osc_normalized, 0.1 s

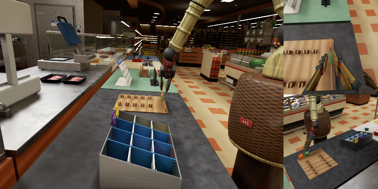R 280 -573 106, -21 -48 -85, -92 39 1, 22. Camera 901 475 425, -38 -88 -30, -92 38 6

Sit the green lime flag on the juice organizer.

[-0.001, 0.001, -0.015, 0.000, 0.000, 0.000, 0.67]
